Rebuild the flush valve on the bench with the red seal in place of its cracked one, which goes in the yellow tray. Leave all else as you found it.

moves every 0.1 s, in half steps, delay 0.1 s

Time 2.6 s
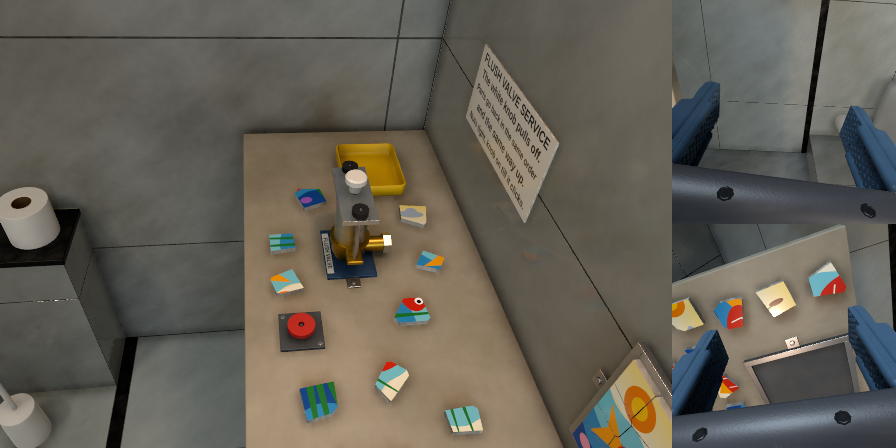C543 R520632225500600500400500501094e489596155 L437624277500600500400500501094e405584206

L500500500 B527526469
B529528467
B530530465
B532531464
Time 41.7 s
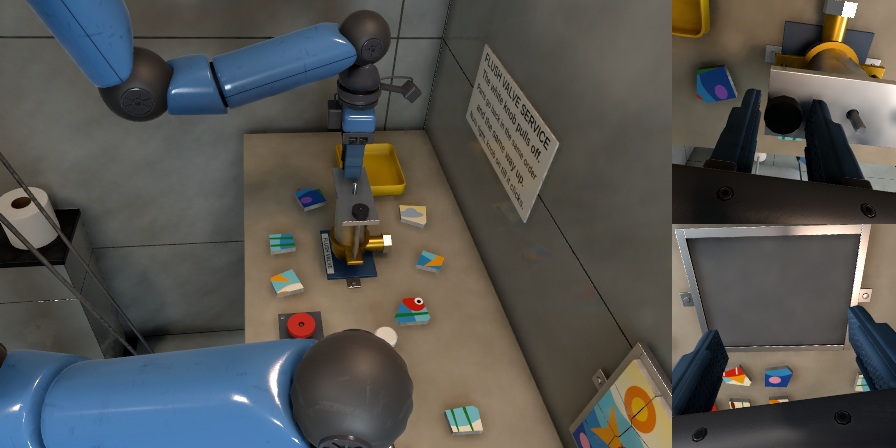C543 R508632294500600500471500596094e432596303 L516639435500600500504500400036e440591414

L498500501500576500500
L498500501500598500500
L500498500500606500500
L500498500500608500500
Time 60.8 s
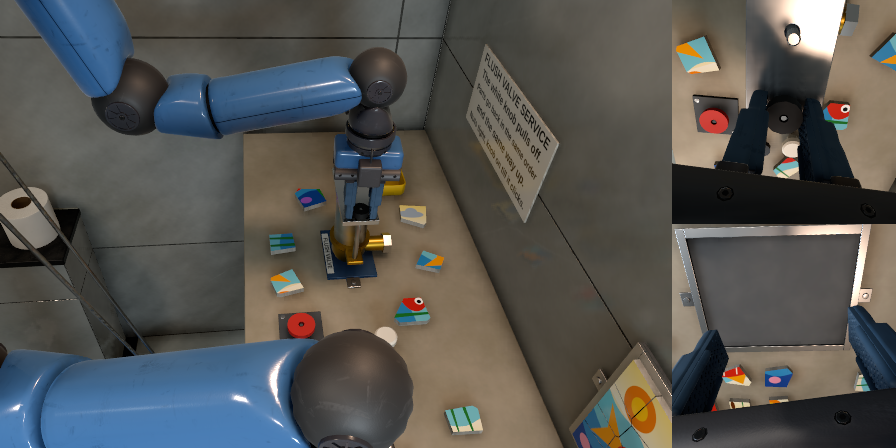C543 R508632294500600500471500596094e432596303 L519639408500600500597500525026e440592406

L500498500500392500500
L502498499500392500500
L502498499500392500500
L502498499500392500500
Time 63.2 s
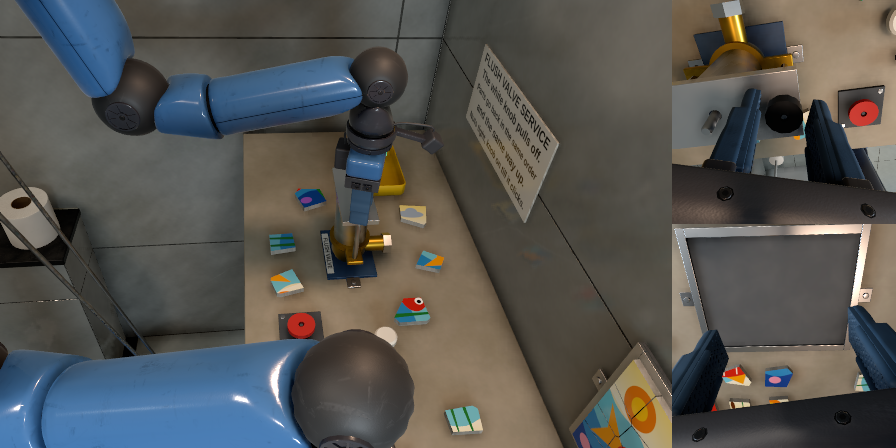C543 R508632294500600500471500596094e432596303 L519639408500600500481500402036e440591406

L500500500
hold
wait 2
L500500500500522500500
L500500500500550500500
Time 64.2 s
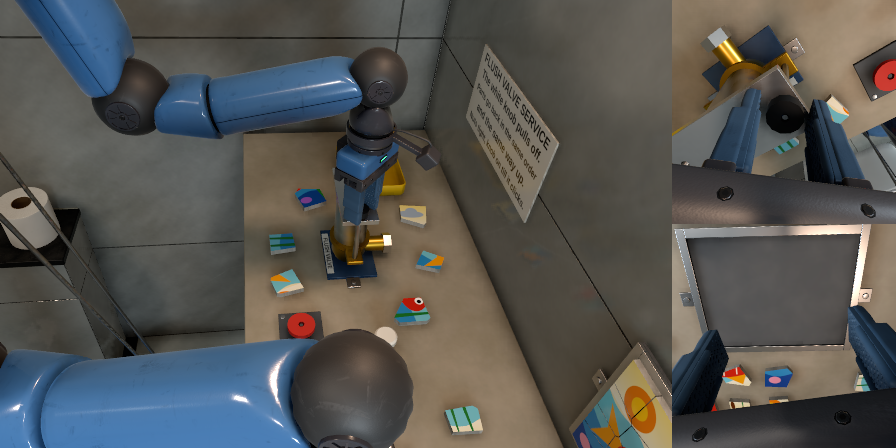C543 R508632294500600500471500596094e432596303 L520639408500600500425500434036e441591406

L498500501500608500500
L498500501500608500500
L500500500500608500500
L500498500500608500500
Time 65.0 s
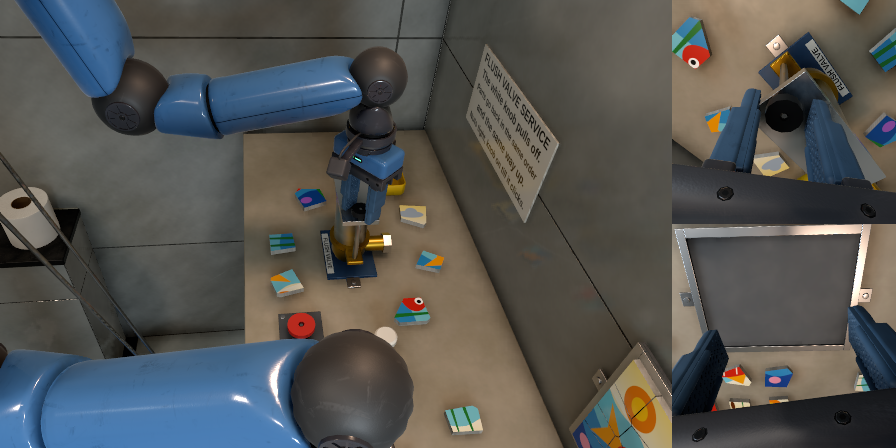C543 R508632294500600500471500596094e432596303 L519639408500600500441500580036e440591406

L500500500500608500500
L500500500500608500500
L500500500500608500500
L500500500500608500500
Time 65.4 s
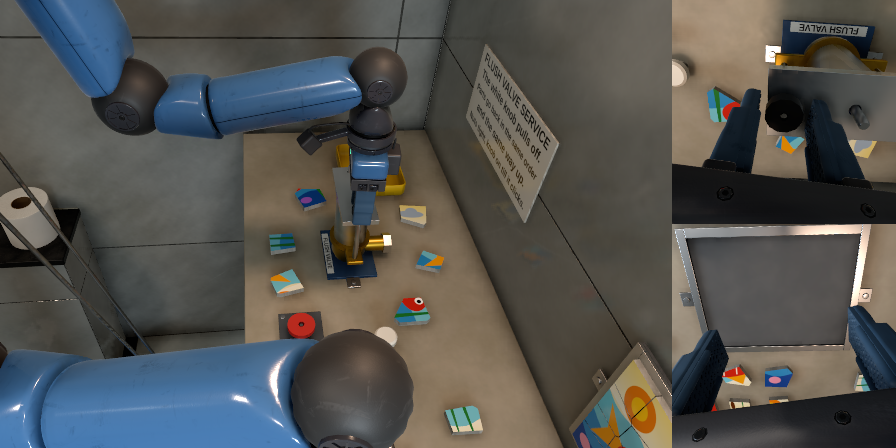C543 R508632294500600500471500596094e432596303 L519639408500600500509500600036e440591406

L500498500500608500500
L498498501500608500500
L500500500500608500500
L500500500500608500500
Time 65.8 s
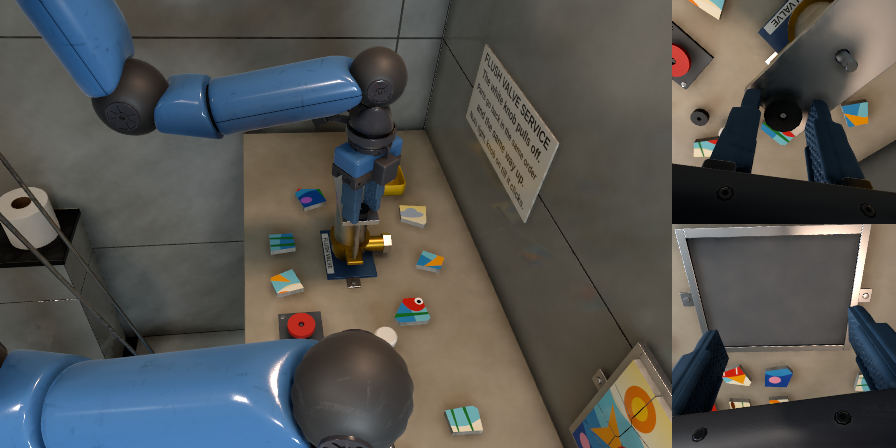C543 R508632294500600500471500596094e432596303 L519639408500600500580500560036e440591406

L500498500500608500500
L500498500500608500500
L500500500500608500500
L500500500500610500500
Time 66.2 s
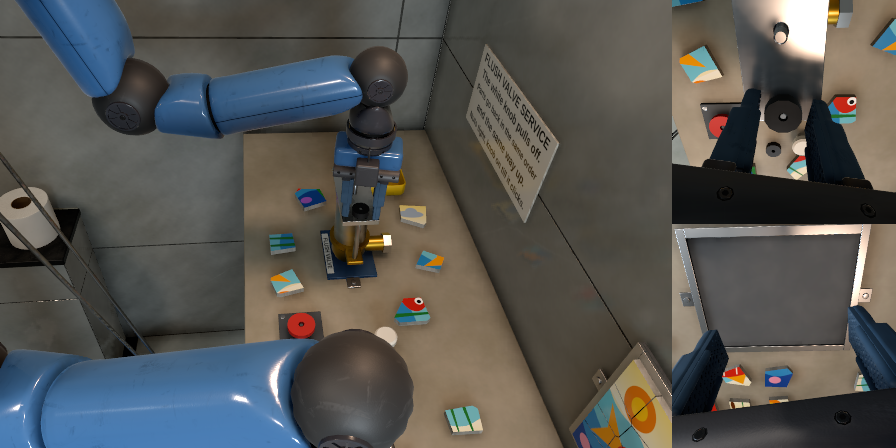C543 R508632294500600500471500596094e432596303 L519639408500600500598500482036e440591406

L500500500500608500500
L500500500500604500500
L500500500500586500500
L500498500500562500479
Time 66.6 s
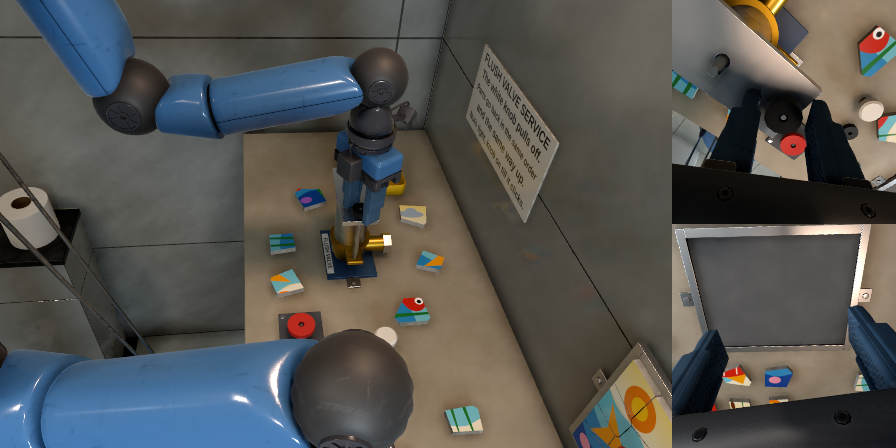C543 R508632294500600500471500596094e432596303 L520639408499600500547500412036e441591406

L498498501500538500500
hold
L500500500500484500500
L500500500500454500500
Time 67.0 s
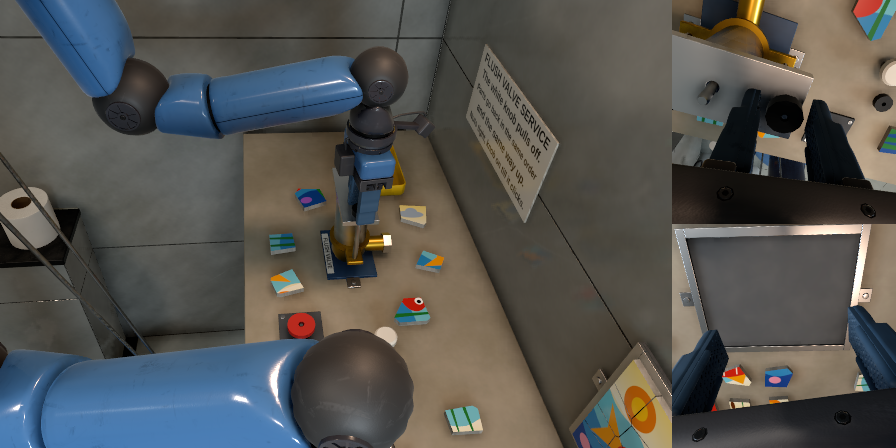C543 R508632294500600500471500596094e432596303 L519639408499600500525500403032e440591406

L500500500500424500500
L500500500500402500500
L500500500500394500500
L500500500500392500500
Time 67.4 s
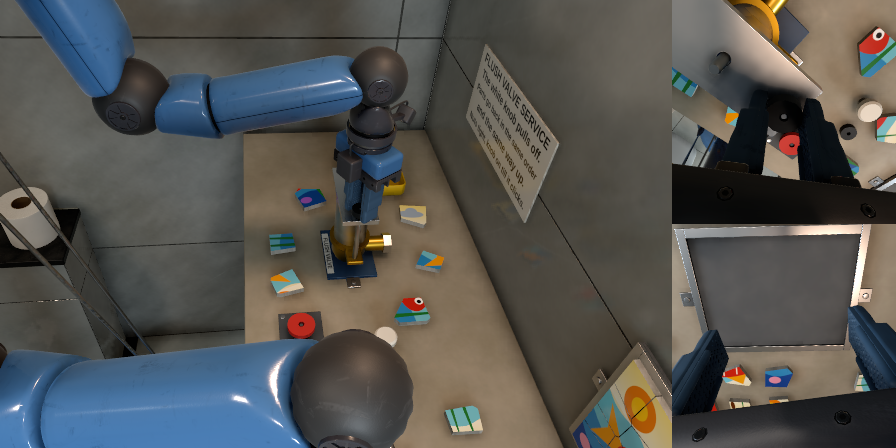C543 R508632294500600500471500596094e432596303 L519639408500600500578500437026e440591406

L500500500500392500500
L500500500500390500500
L500500500500390500500
L500500500500392500500
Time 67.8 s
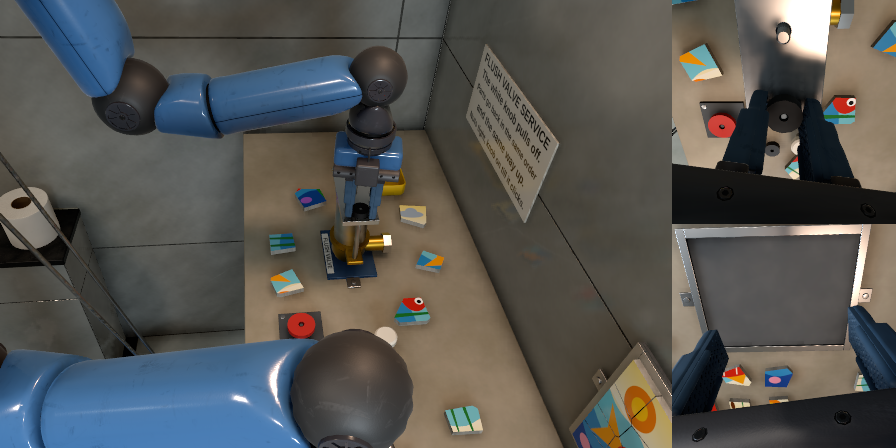C543 R508632294500600500471500596094e432596303 L519639408500600500599500515026e440591406

L500500500500392500500
L500500500501392502500
L500500500501392502500
L500500500500392500500
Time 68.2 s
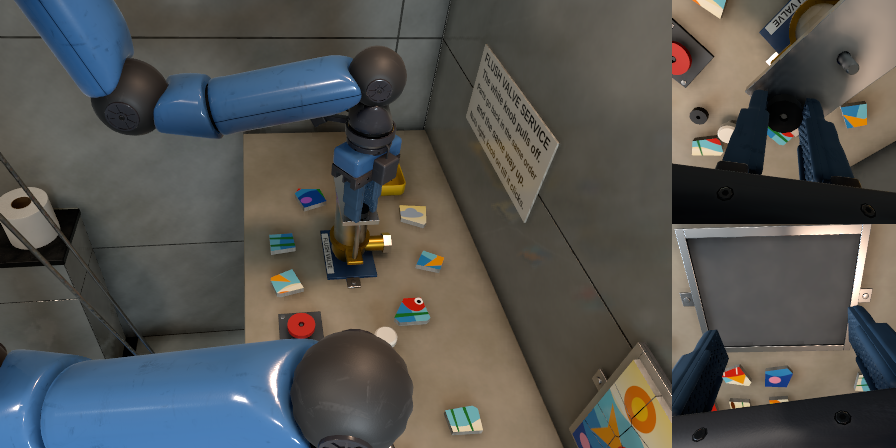C543 R508632294500600500471500596094e432596303 L519639408500600500564500577026e440591406

L500500500500392500500
L500500500500390500500
L501500502500390500500
L501500502500392500500
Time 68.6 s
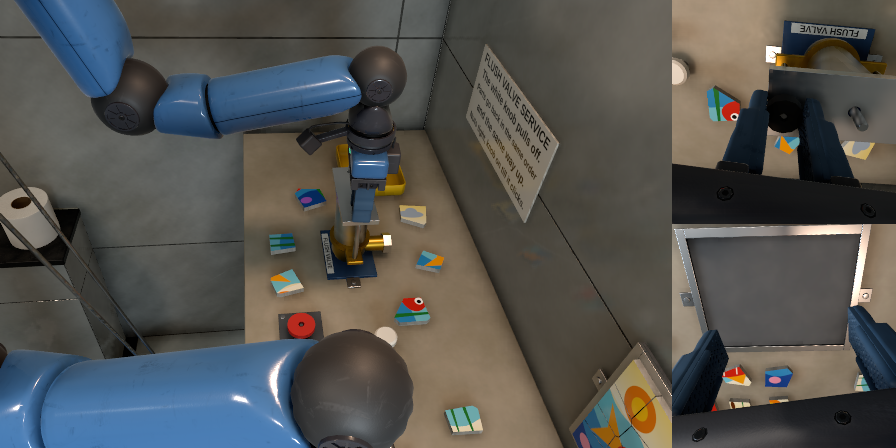C543 R508632294500600500471500596094e432596303 L519639408500600500476500597026e440592406

L501500502500392500500
L501500502500392500500
L501500502500392500500
L501500502500392500500
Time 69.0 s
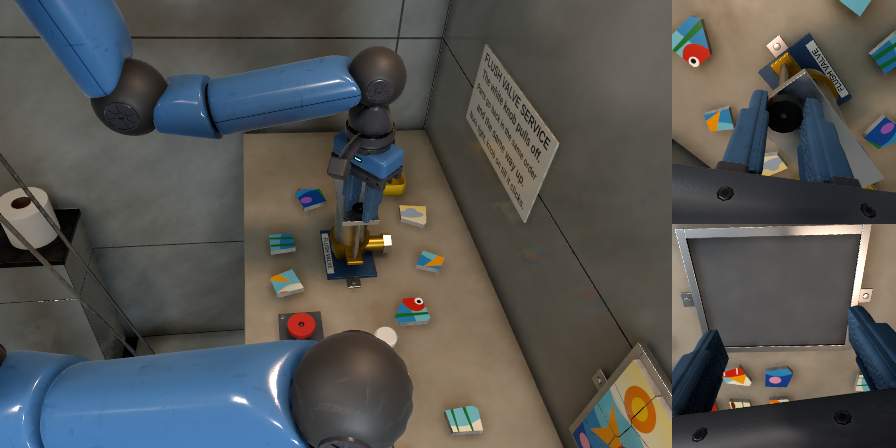C543 R508632294500600500471500596094e432596303 L519639407500600500418500557026e440592406

L501500502500390500500
L501500502500390500500
L501500502500392500500
L501498502500392500500
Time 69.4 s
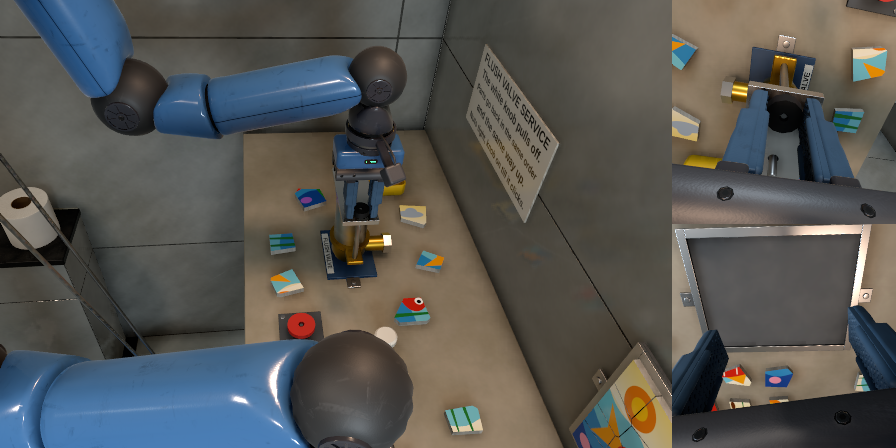C543 R508632294500600500471500596094e432596303 L519639407500600500403500477026e440591406

L501498502500392500500
L501498502500396500500
L501498502500414500500
L500500500500438500510
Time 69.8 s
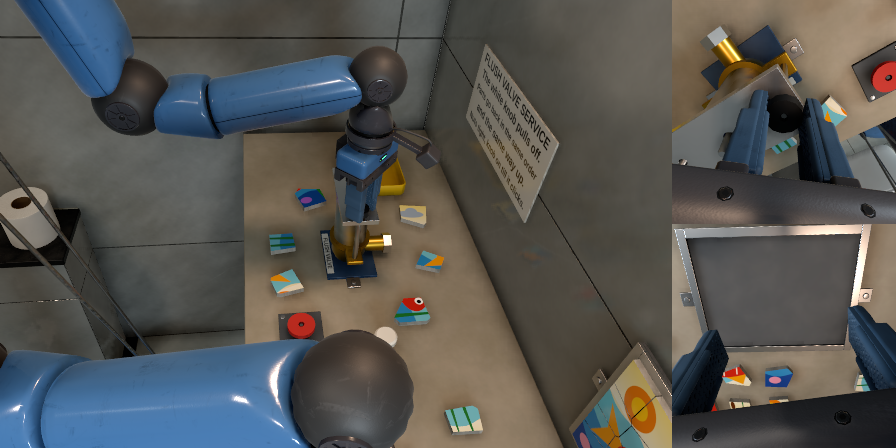C543 R508632294500600500471500596094e432596303 L519639408500600500450500414026e440591406

L500500500500462500500
L500500500500480500500
hold
hold
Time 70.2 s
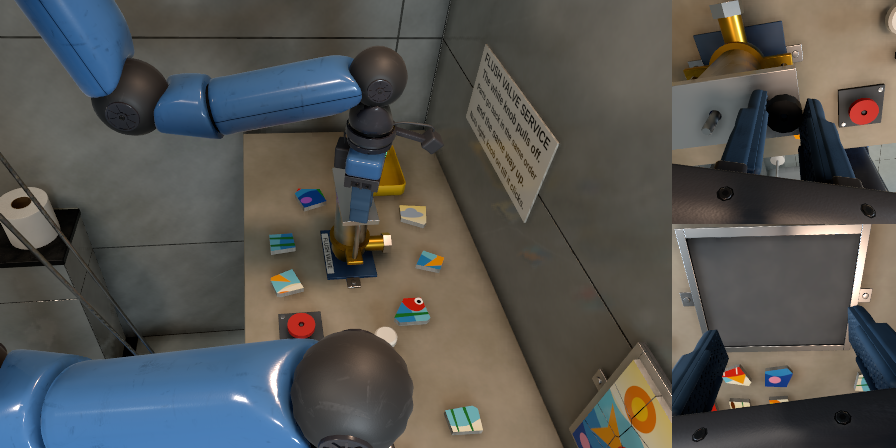C543 R508632294500600500471500596094e432596303 L519639408500600500481500402036e440591406

hold
hold
hold
L500498500500524500500
L500498500500550500500
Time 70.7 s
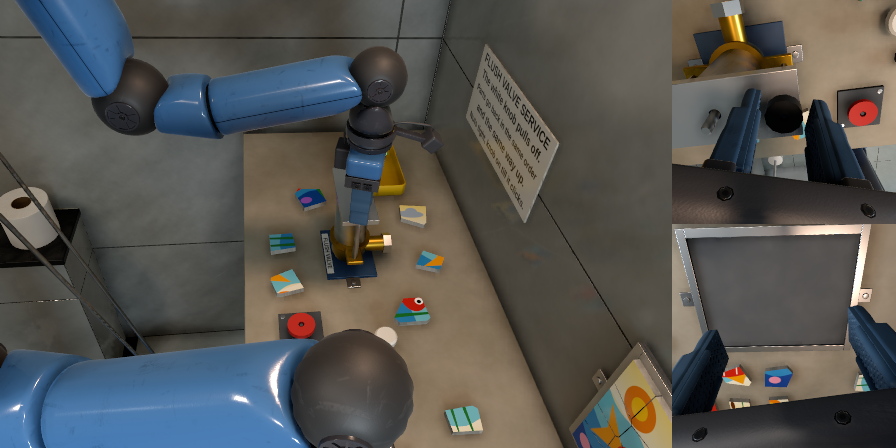C543 R508632294500600500471500596094e432596303 L519639408500600500474500403036e440591406

L500500500500576500500
L500500500500596500500
L498500501500606500500
L498498501500608500500
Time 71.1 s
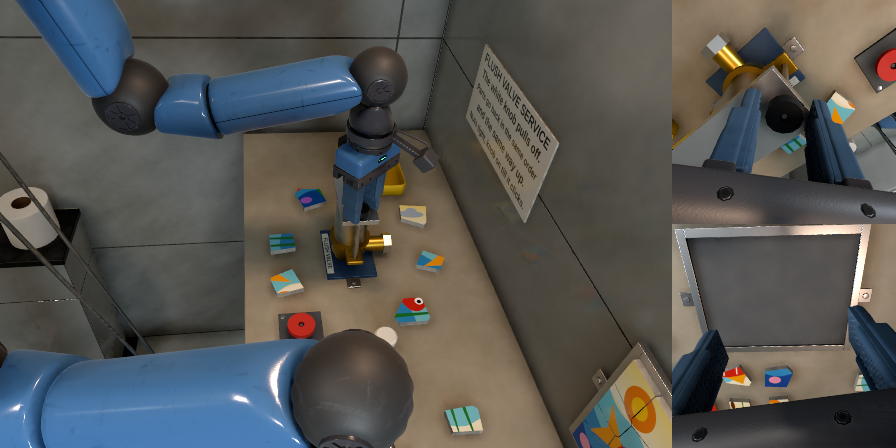C543 R508632294500600500471500596094e432596303 L520639408500600500425500433036e440591406

L500500500500610500500
L500500500500610500500
L500500500500608500500
L500500500500608500500
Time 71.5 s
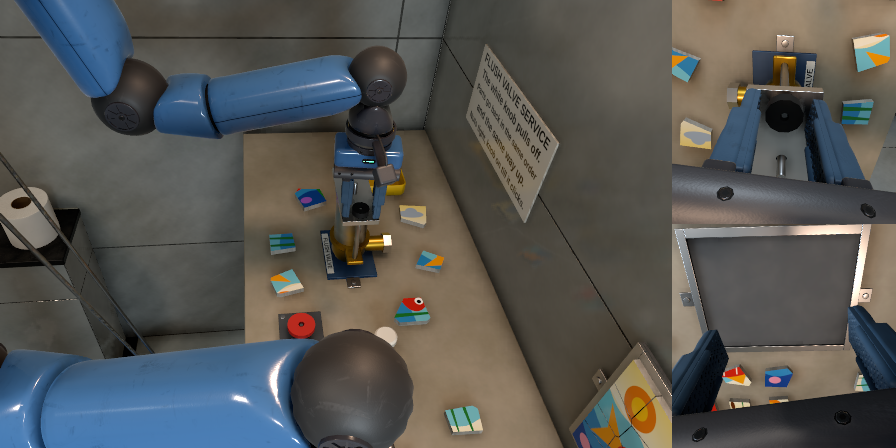C543 R508632294500600500471500596094e432596303 L519639408500600500401500511036e440592406

L500500500500608500500
L500498500500608500500
L500498500501608502500
L500500500500608500500
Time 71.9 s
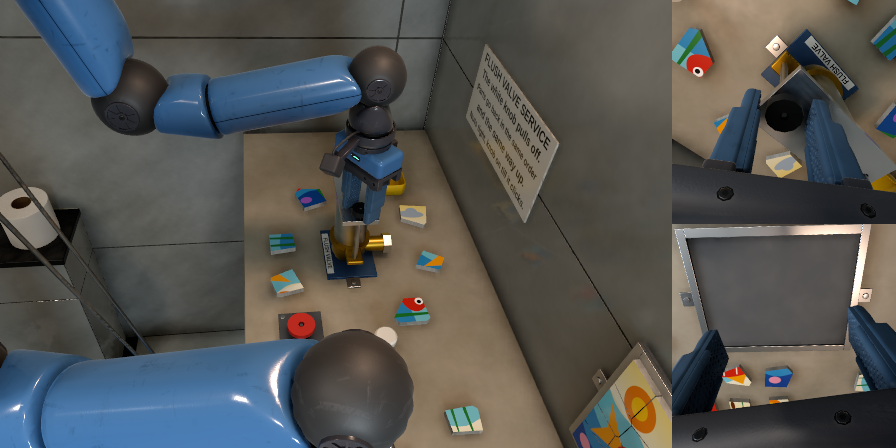C543 R508632294500600500471500596094e432596303 L519639408500600500441500581036e440592406

L500500500500608500500
L498500501500608500500
L500498500500608500500
L500500500500608500500
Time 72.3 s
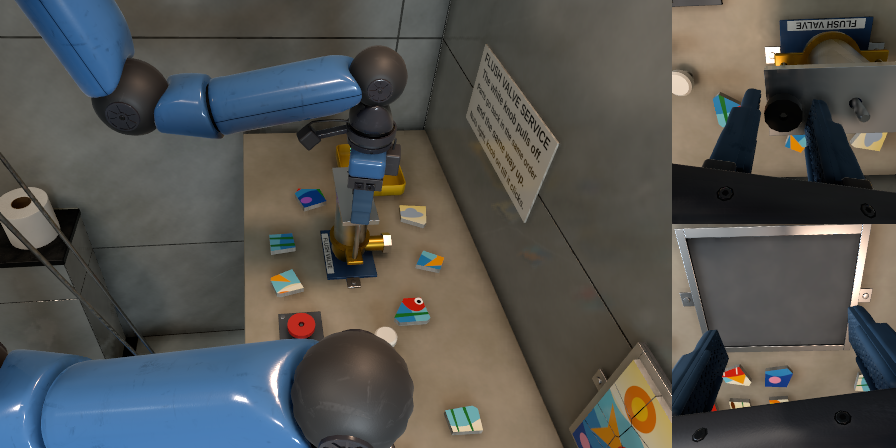C543 R508632294500600500471500596094e432596303 L519639408500600500529500596036e440591406

L500500500500608500500
L500500500500608500500
L500498500500610500500
L500498500500610500500
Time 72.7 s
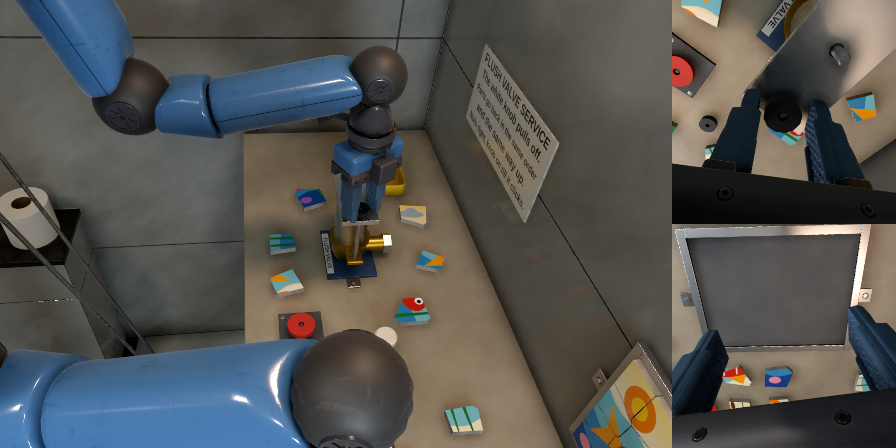C543 R508632294500600500471500596094e432596303 L519639408500600500591500542036e440591406

L500500500500608500500
L500500500500608500500
L500500500500608500500
L500500500500608500500
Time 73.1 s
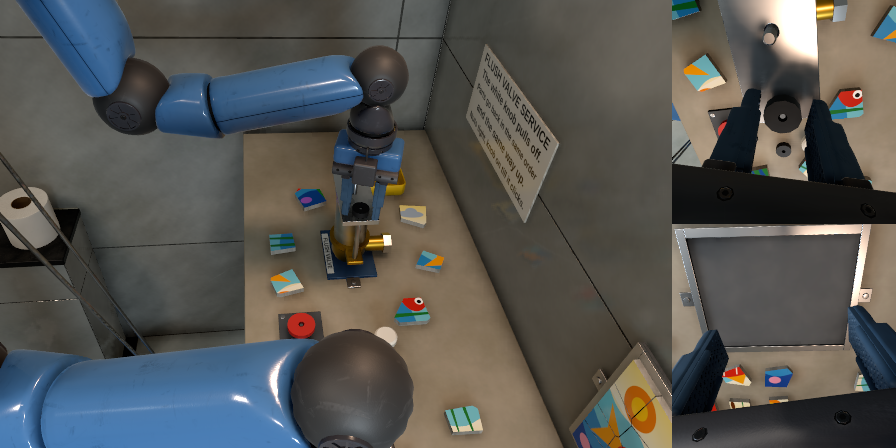C543 R508632294500600500471500596094e432596303 L520639408500600500596500472036e441591406

L500498500500608500500
L500498500499604498500
L497500499499586498500
L497500499500562500479
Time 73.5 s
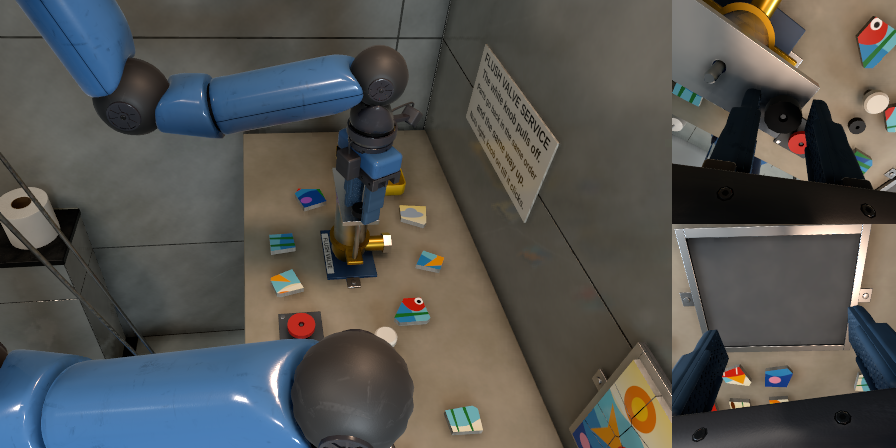C543 R508632294500600500471500596094e432596303 L520639408500600500547500412036e441591406

L500500500500538500500
hold
L500500500500484500500
L500500500500454500500
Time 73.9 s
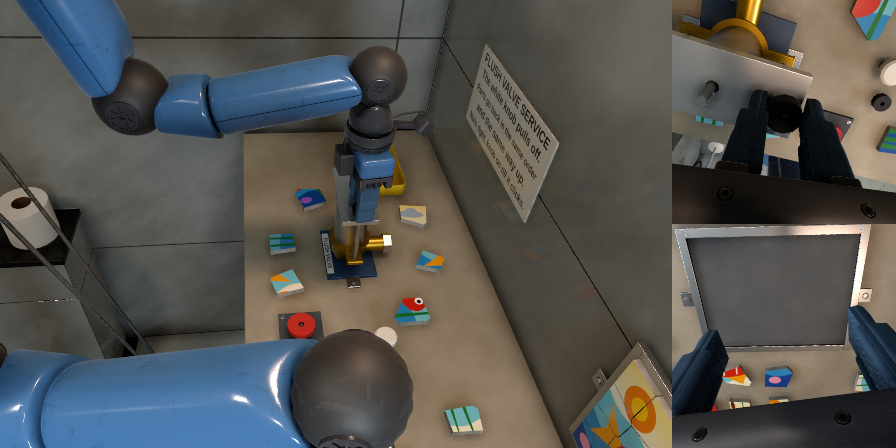C543 R508632294500600500471500596094e432596303 L519639408500600500530500405026e440591406

L500498500500424500500
L500498500500402500500
L500498500500394500500
L500498500500392500500
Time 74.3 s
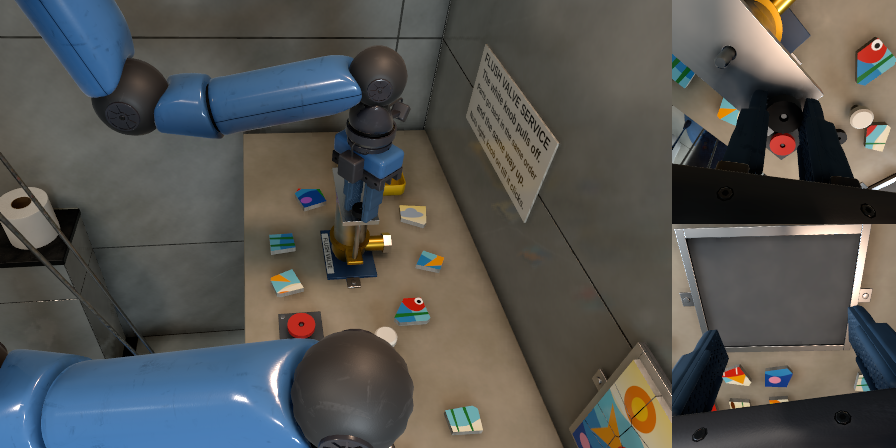C543 R508632294500600500471500596094e432596303 L519639408500600500578500437026e440591406

L500498500500392500500
L500498500500392500500
L500498500500390500500
L500498500500390500500
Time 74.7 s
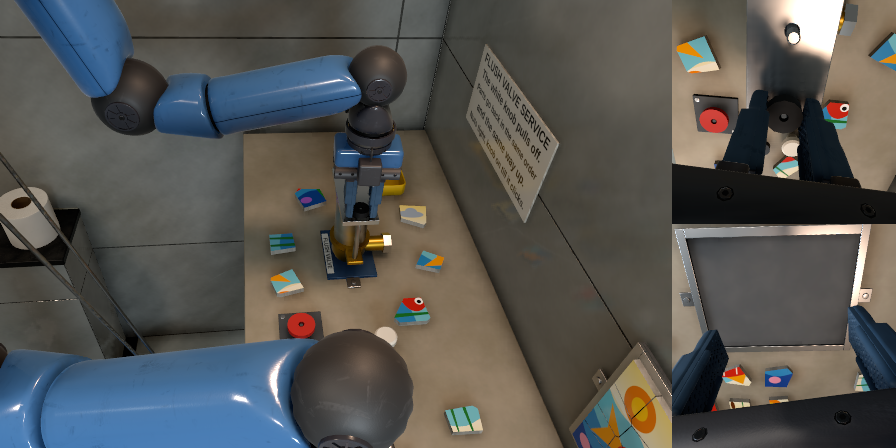C543 R508632294500600500471500596094e432596303 L519639408500600500599500515026e440592406

L500498500500392500500
L502498499500392500500
L502498499500392500500
L502498499500392500500
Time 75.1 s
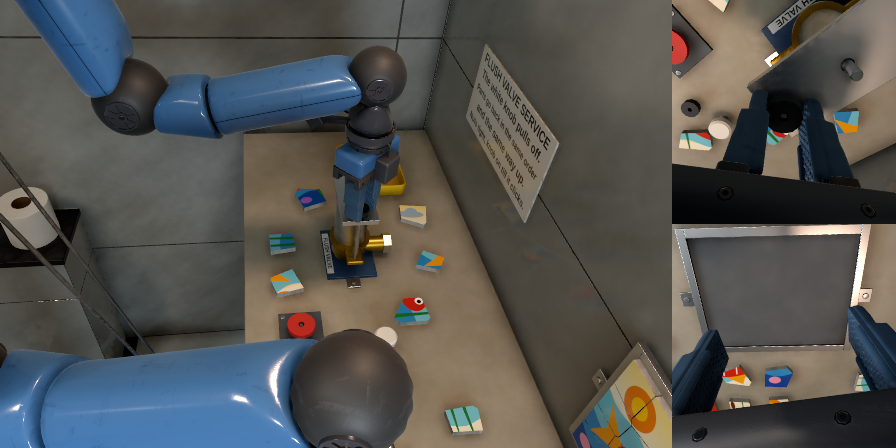C543 R508632294500600500471500596094e432596303 L519639408500600500556500583026e440591406

L502498499500392500500
L503498501500392500500
L503498501500392500500
L503498501500390500500
